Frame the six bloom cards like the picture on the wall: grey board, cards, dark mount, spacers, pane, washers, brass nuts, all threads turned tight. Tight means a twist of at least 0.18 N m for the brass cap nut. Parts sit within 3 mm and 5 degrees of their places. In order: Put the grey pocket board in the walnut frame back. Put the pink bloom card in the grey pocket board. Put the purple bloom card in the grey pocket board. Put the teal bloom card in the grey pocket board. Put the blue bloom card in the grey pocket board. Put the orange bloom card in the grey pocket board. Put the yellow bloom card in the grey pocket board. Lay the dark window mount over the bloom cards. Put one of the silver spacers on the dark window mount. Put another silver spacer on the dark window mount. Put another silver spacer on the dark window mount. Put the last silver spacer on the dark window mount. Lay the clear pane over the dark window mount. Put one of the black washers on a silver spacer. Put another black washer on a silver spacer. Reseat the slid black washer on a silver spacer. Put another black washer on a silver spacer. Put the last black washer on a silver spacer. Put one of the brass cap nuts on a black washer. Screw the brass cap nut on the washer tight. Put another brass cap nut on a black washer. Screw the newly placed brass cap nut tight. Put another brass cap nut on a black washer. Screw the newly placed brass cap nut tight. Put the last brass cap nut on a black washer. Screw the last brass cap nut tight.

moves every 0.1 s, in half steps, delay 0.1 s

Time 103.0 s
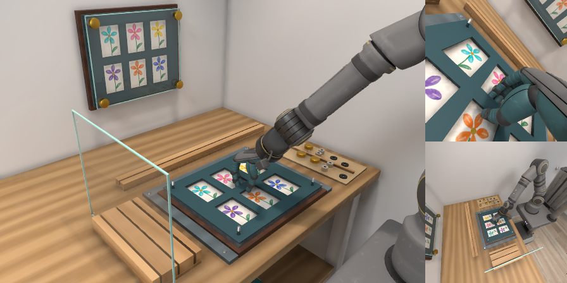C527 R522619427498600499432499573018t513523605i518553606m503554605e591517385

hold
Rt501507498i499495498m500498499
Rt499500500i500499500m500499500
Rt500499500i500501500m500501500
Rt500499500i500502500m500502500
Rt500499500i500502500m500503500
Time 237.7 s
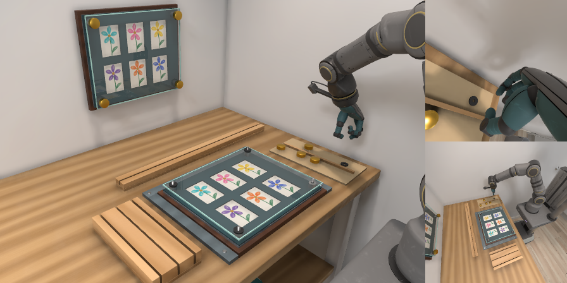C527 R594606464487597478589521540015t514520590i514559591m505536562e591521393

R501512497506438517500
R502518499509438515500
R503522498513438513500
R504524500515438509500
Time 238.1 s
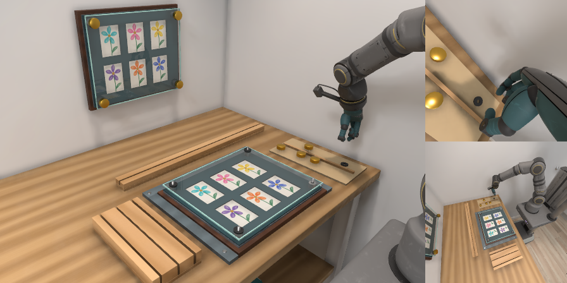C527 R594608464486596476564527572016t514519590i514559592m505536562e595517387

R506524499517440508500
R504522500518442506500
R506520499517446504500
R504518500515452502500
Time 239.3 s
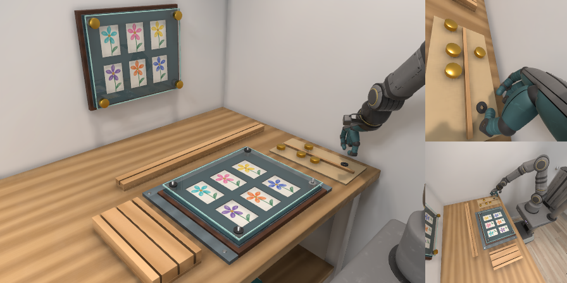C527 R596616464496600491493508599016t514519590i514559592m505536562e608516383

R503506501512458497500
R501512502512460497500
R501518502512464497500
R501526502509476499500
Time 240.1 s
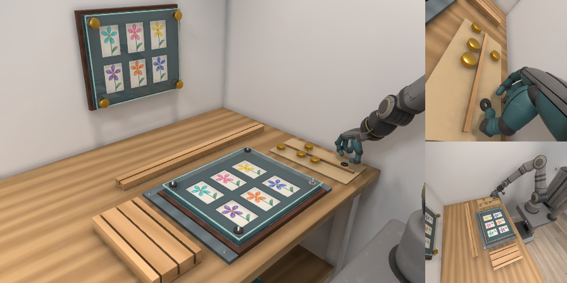C527 R597622464500600500465500594016t514519590i514559592m505536562e622521385

hold
hold
R498508501
R499516503
R499524503
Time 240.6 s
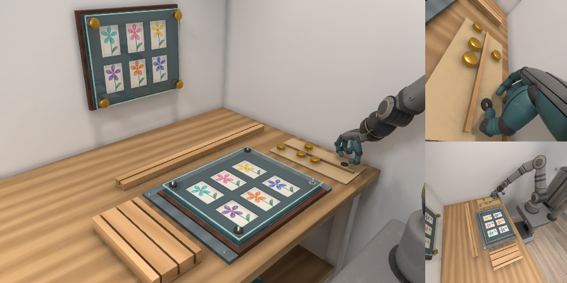C527 R597622464500600500465500594016t514519590i514559592m505536562e622522386

R499526503
R498520501
hold
hold
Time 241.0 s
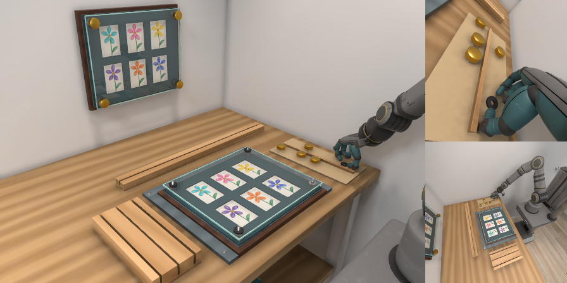C527 R597626464500600500465500594016t514519590i514559591m505536562e622523388

hold
Rt500502500i500498500
Rt501505500i501495500
hold
Ri500496500
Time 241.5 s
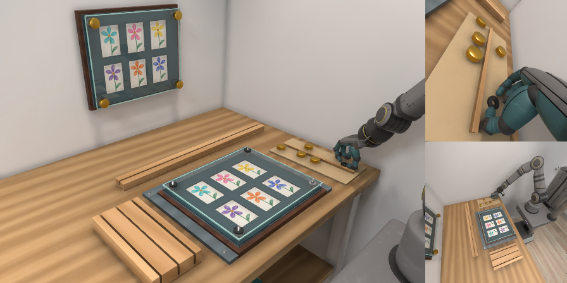C527 R597626464500600500465500594010t514523590i515556591m505536562e622523388

Rt500502500i500496501
Ri500496501
Rt500498500i500500501
Rt500501499i500499499m500500499
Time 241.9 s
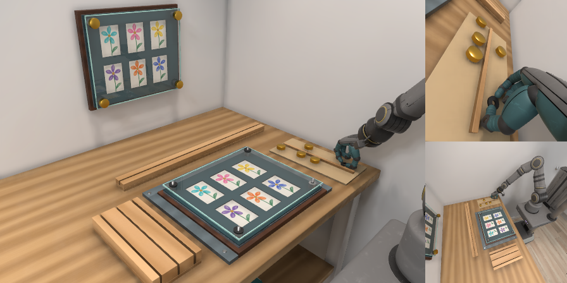C527 R597626464500600500465500594008t514524591i515553592m505536562e622523388

Rt500502498i500498498m500500497
Rt500504499i500496499
Rm500500497
Rm500500497
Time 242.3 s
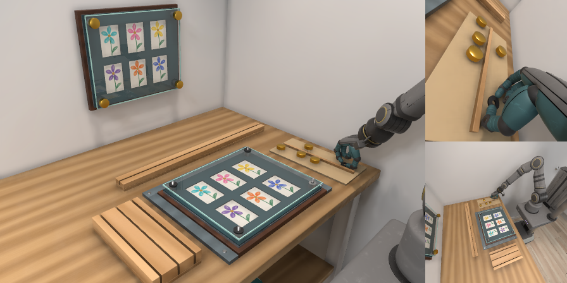C527 R597626464500600500465500594008t514524590i515553591m505536559e622523388

hold
Rm500500497
R500492500
R499480498
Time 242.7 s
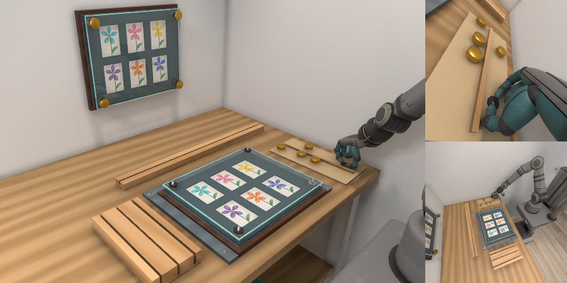C527 R597626464500600500465500594008t514524590i515553591m505536556e622523388

R492454491499494494500t501504499i501496499m500501499
R482432478495486489500
R471420457488474477500
R459420438481466469500
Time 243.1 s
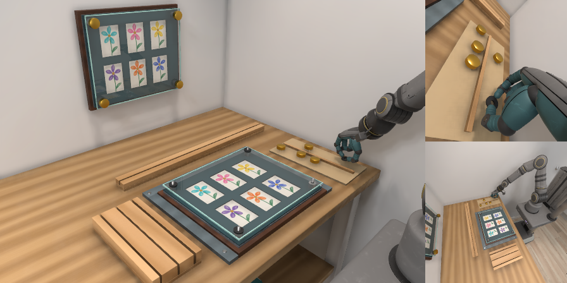C527 R596619462503600499461503592008t515524591i515552592m505537555e620520384

R453434423473458465500e431462437
R449450417469454465500e434472447
R445468414469450472500e446482458
R441482419472448482500e457488468
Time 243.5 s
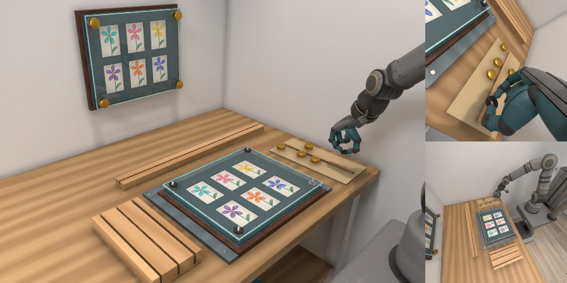C527 R589608450524597489444523580008t515524591i515552592m505537555e610513373

R441494431479450496500e475492478
R444502443485452507500e492496486
R448506454492456514500e511500495
R451508462495460519500e533504501
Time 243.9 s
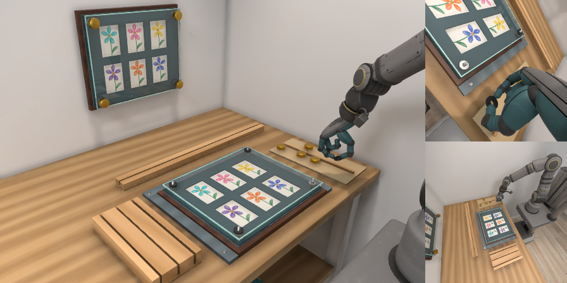C527 R580607439530594486425533558008t515524591i515552592m505537555e604512369

R454510467501462525500e556508508
R453510473504462530500e575516515
R452510476508462535500e595528521
R451512478510462539500e605540529
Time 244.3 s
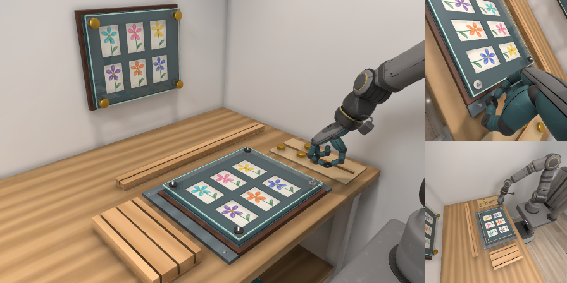C527 R571609433517598493409519538008t515524591i515552592m505537555e615514371

R459520483510466536500
R468528487508474528500
R479526492506484517500
hold
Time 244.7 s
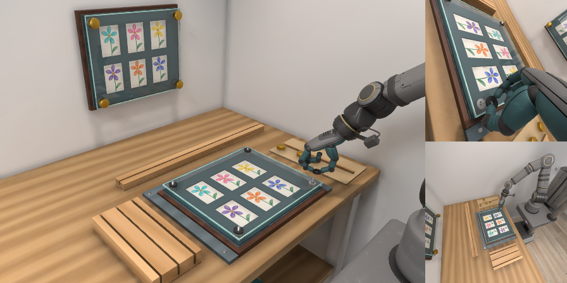C527 R565613430501600500403501523008t515524591i515552592m505537555e628520376

hold
hold
hold
R499506503
R500514504
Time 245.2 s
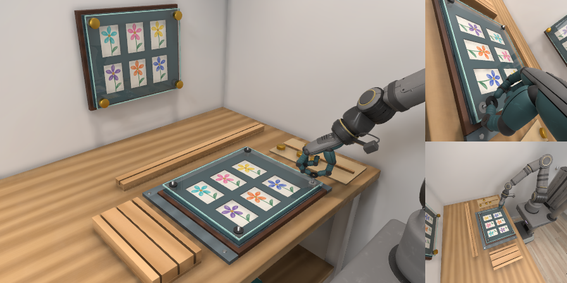C527 R564613430500600500402499522008t515524591i515552592m505537555e629521377

R500518504
R499518503
R498518501
R498518501
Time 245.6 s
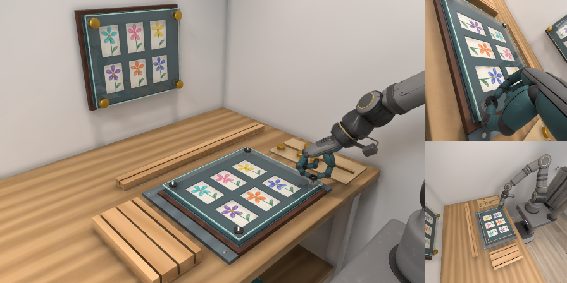C527 R564616431500600500402500522008t515524591i515552592m505537555e630523380

R498514501
Rt500505498
hold
hold
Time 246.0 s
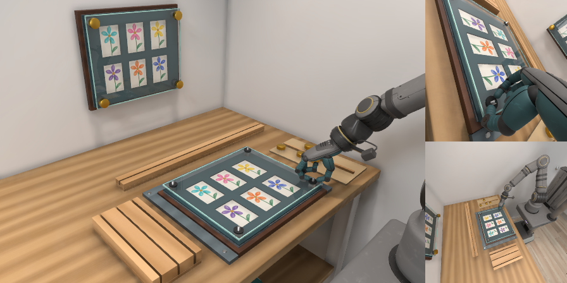C527 R564618431500600500402499522008t515524591i515551592m505537555e630523381

Rt500504498i500497499
Rt500501500i500499500
Rt500499500i500501500
Rt500498500i500502500
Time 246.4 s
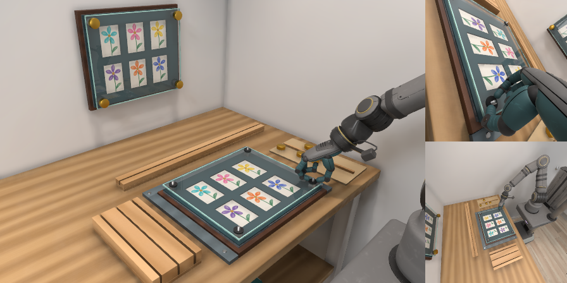C527 R564618431500600500402499522008t515524591i515552592m505537555e630523381

Rt500497500i500503500
R498496501t500496500i500505500m500500501
R501478502i499506500m500499504
R501462502m500500505
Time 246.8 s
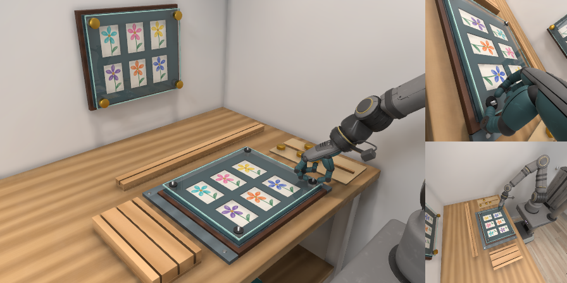C527 R564618431500600500402500522013t515520591i515556592m505537555e630523380

R500464500m500500505
Rm500500504
R498492501
hold
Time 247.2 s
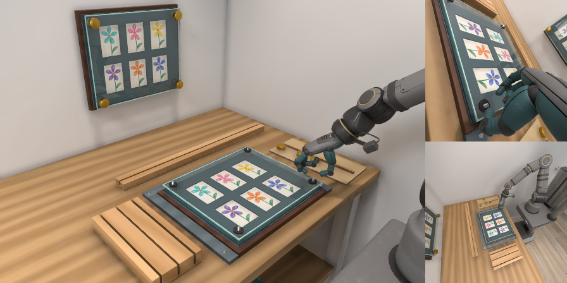C527 R564613431500600500402500522016t514519591i514559592m505537561e629521377

Rm500500501
hold
Ri500501501m500500501
Rt500496506i500507508m500501510
Rt500485512i501518513m499512529
Rt499476512i503525510m499531539
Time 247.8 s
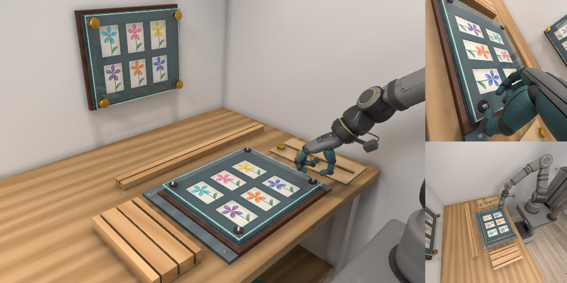C527 R564613431500600500402500522021t514517594i514564597m505536568e629521377

Rt499476506i505521504m500548531
Rt499485501i505511500m501538514
Ri503504499m501523502
Rt499497500m501511500
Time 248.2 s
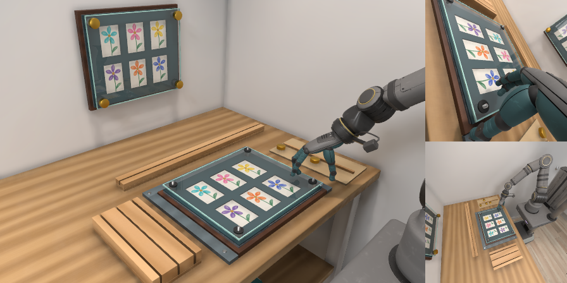C527 R564613431500600500402500522080t513492604i519588604m505581605e629521377

Ri501501500
R499498514t500508501i501493501m500494500
R497490556499500503500t500512501i500486501m500489500
R495486599t500513501i500486501m500489500
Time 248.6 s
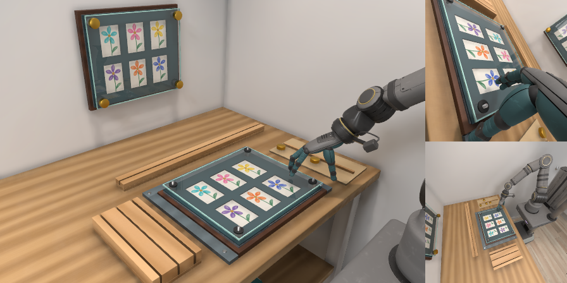C527 R564613431500600500402500522080t513492604i520588605m505587606e629521377

R490488628t500511500i500488500m500488500
R486494638501500502500t500511500i500488500m500488500
R481502636t500511500i500489500m500488500
R478508631t500506500i500498500m500498500
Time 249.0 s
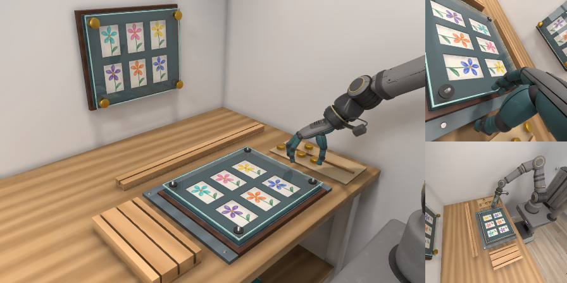C527 R562611448498600500402498522051t513507605i520570605m505571606e627526389

R476510625502500499500t500499500i500499500m500499500
R475512616t500502500i500498500m500497500
R477510608501500497500t500510498i499493499m500493498
R478510598t500500499i500499500m500499500
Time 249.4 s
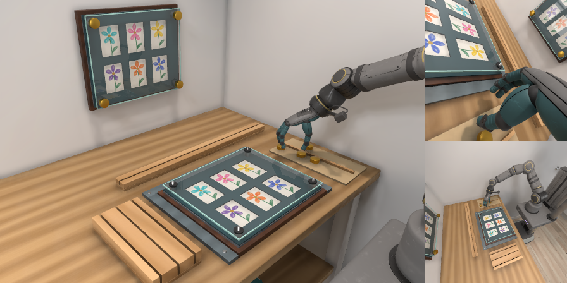C527 R559612469498600500402498521041t513512605i520565605m505566606e622536404

R481514584t500501500i500501500m501500500
R485520568501502497500i500502501m500501501
R491528543
R495528522
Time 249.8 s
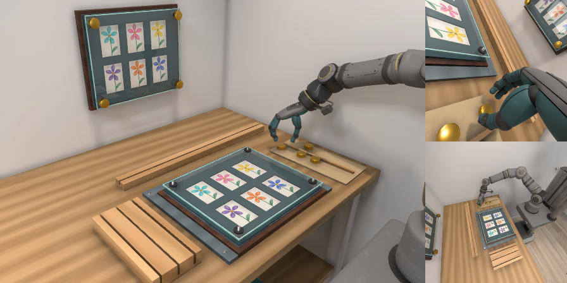C527 R555615485499600499402499521036t513515604i520564606m505564605e613547415

R497520507i500499500
hold
hold
hold
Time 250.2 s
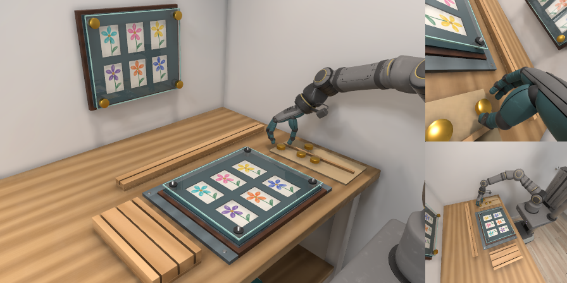C527 R555618486500600500402500522035t513516605i520563606m505564606e613548416

R500500500
hold
R500506500
R500512500
R500520500
R500526500
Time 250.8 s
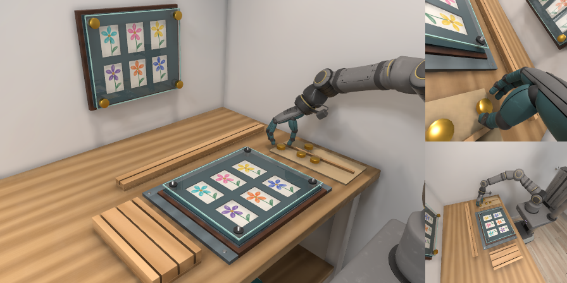C527 R555619486500600500402500522035t513516605i520563606m505564606e613549416

R500522500
hold
hold
hold
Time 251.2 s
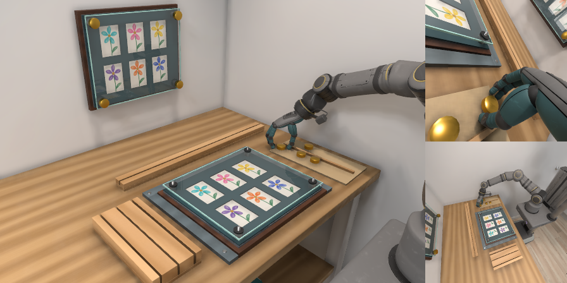C527 R555622486500600500402500522035t513516605i520563606m505564606e613550416

Rt500504500i500494500m500496500
Rt500505500i500493500m500495500
Rt500505500m500494500
Rt500505500i500492499m500494500
Rt500504500i500492499m500494500
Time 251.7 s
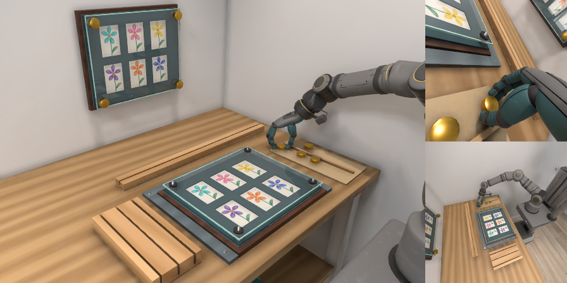C527 R555622486499600500402500522026t513520605i520558606m505559606e613550416

Rt500504500m500494500
Rt500501499i500498499m500499499
R500498500t500508498i499496499m500497498
R502478499499498498500t501515496i499494498m500494497
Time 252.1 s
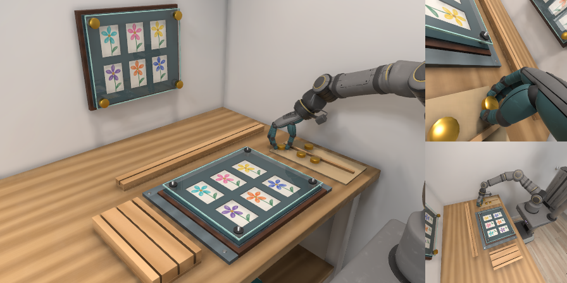C527 R555622486500600500402500522021t513521605i520554605m505555606e613550416

R502452492500496496500t501519494i499491497m500492497
R507436470499486484500
R512432443498474473500i498491497m500491497
R520432415496460467500t502517495
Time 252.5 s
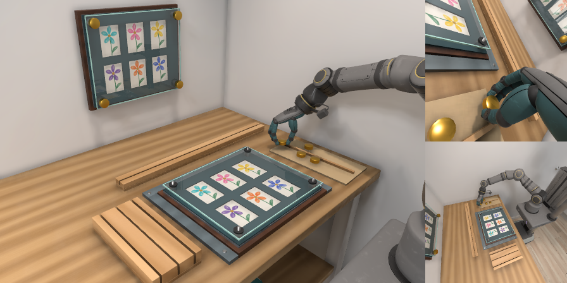C527 R556617485502600500402502519018t513523604i521553605m505555605e612547415

R526434394494452468500
R531438375494444475500
R532444361492442486500
R529460353490440499500
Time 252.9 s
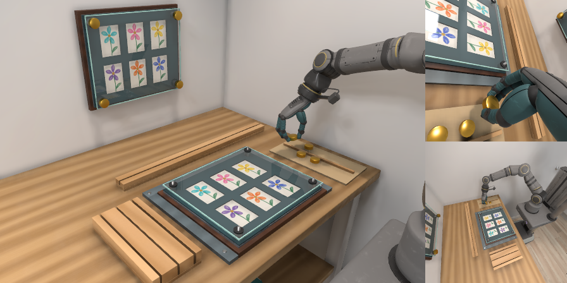C527 R560606469519598501402519495018t513523604i520553605m506554605e612534407

R525478350489440509500e546454427
R517502353490442522500
R509520363490448530500
R503536390491460531500
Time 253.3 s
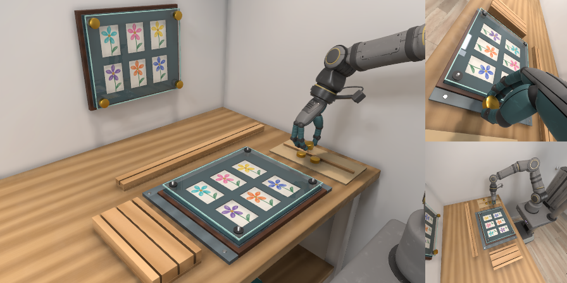C527 R564602443514599503410514459018t513523604i520553605m506554605e621525393

R498544421492472526500
R498536454
R498520478496492509500
hold
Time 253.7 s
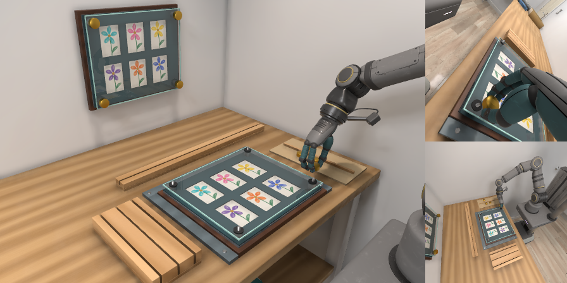C527 R564608430501600500416501446018t513523604i520553605m506554605e627527391

hold
hold
hold
Re487492498
Re470480493
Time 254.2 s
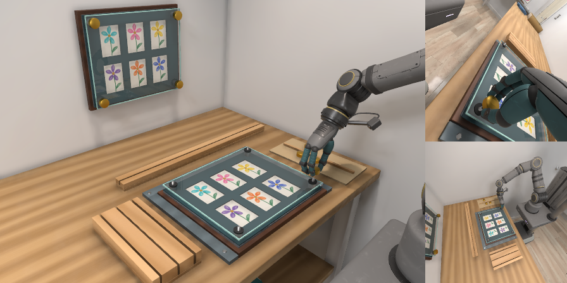C527 R564609430499600500416499445018t513523604i520553605m506554605e627527391

R498500501e453470489
Re443466488
R499500503e448472488
Re464482492
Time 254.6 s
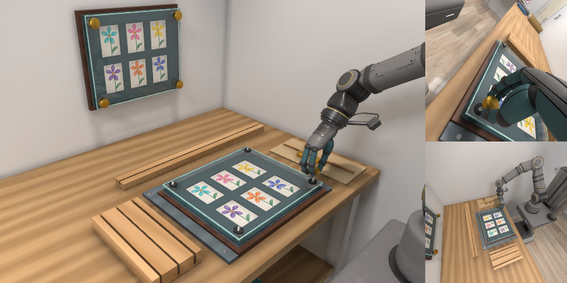C527 R564609430499600499416499445018t513523604i520553605m506554605e619522390

hold
hold
hold
hold
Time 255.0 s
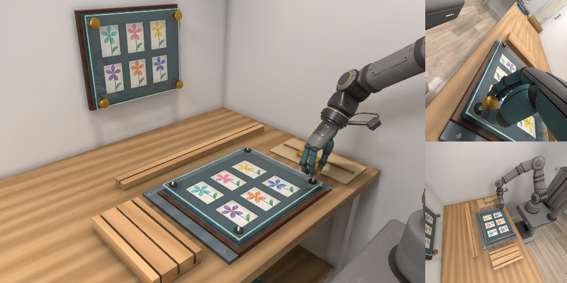C527 R564609430499600500416499445018t513523604i520553605m506554605e616521389

hold
R500504500
R500508500501500497500
R500512500
R500512500
R502514499
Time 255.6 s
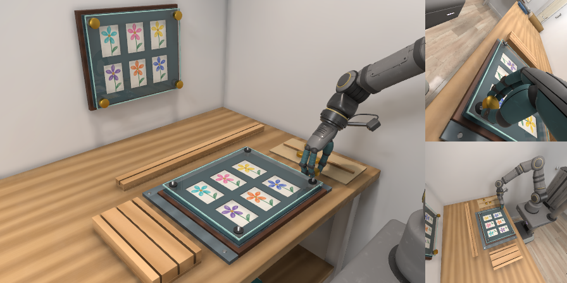C527 R564610430500600500416500445018t513523604i520553605m506554605e616522390

R502514499
R500514500
R498512501
R498508501
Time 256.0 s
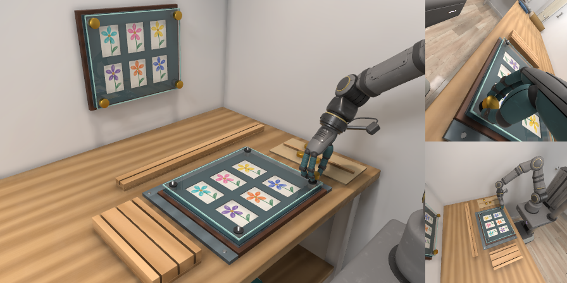C527 R564613430500600500416500445018t513523604i520553605m506554605e617523391

hold
hold
hold
R498500501500536500500
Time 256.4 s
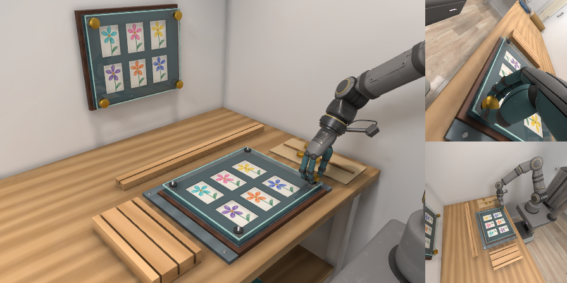C527 R564614430500600500416500445018t514523604i520553605m506554605e617523391

R498500501500570500500
R498498501502598499500
R498498501502610499500
R498498501500612500500
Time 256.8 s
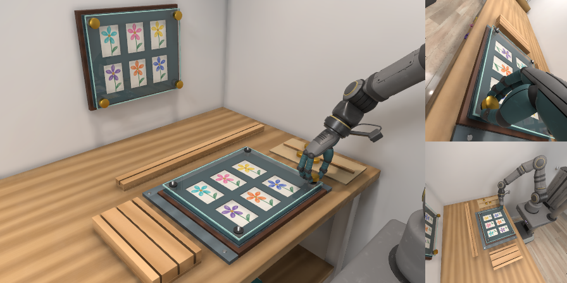C527 R564614430500600500402500479018t514522604i520552605m506554605e615517381

R498500501500606500500i500493498m499492497
R501500502500578500500
hold
hold
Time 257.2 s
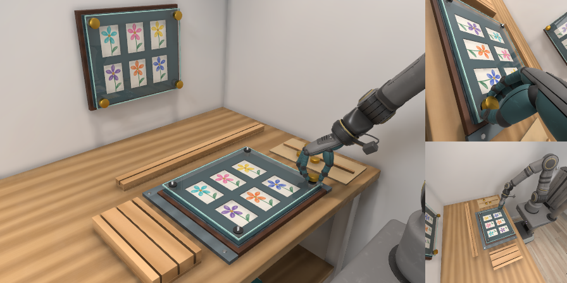C527 R564614430500600500405500532018t513522604i521552605m505554605e604512370

R501500502
hold
hold
Rt501509498i499496499m500496498
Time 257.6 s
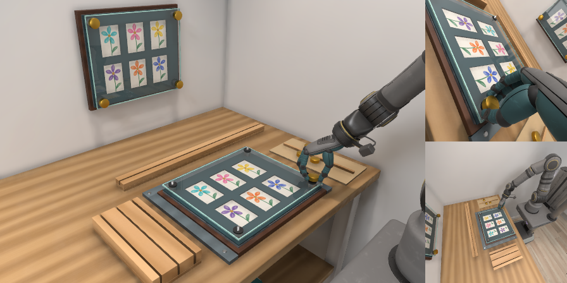C527 R564614430500600500407500536018t513522604i521552605m505554605e604512370

R500500500500492500500t499500500i500499500m500499500
R498498501500458500500t500499500i500501500m500501500
R498498501500418500500t500499500i500502500m500501500
R501500502499386498500t500499500i500503500m500502500
R502502503499372498500t500499500i500503500m500503500
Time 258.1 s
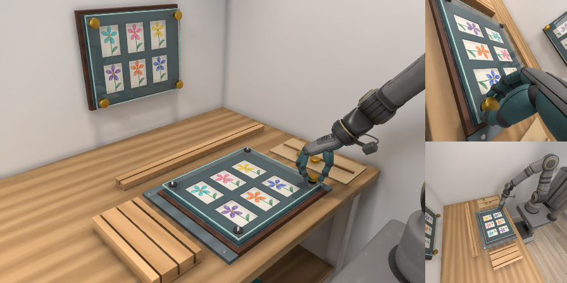C527 R563613430499600501402499518022t513519605i521553605m505555605e609513374

R504504502498366497500t499498499i500503500m500504500
R504504502499366498500
R504504502501364497500t499499499
R501502502501366497500t499501500i500503500
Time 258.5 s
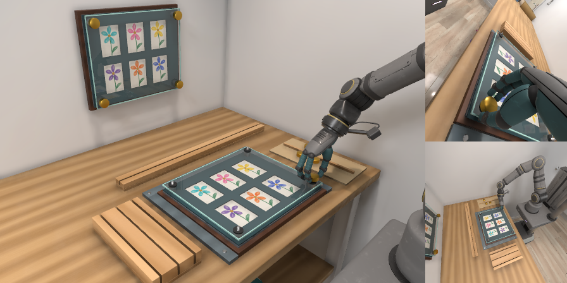C527 R564613430500600500420500440029t513517604i521557605m505559605e617525394

R501502502499366498500t500502500i499502500
R499500503499366498500
R499500503499366498500
R498498501499366498500
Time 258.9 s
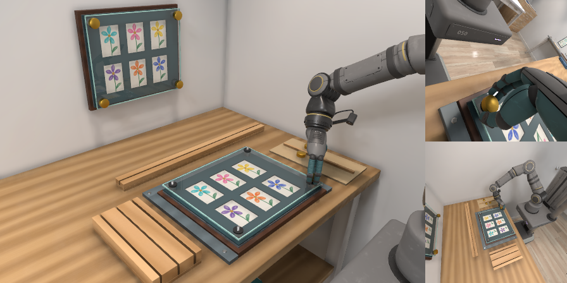C527 R564614430500600500483500401029t513518604i520559605m505560605e611533405

R500498500499366498500
R500498500499374498500
R498498501499408498500
hold
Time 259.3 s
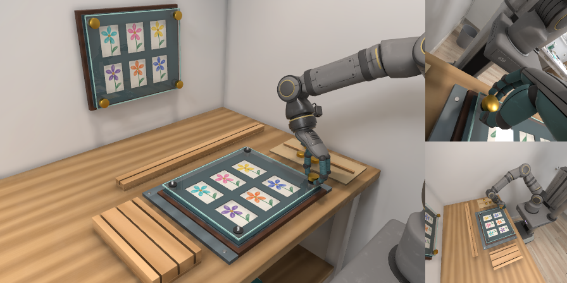C527 R564614430500600500547500412028t513518604i520559605m505560605e605534408

R498500501500480500500
R500500500
hold
hold
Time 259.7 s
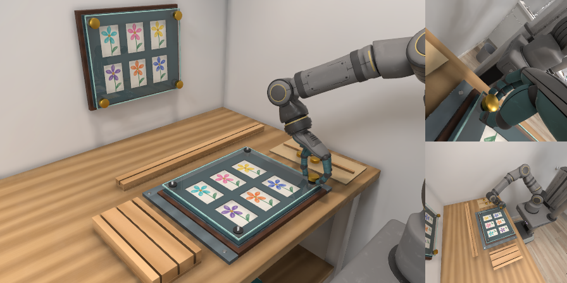C527 R564614430500600500565500424028t513518604i520559605m505560605e603534408

Rt500504500i500495500m500494500
R500500500500510500500
R500500500500542500500t500504501
R500500500502580499500t500504501i500499500m500499500
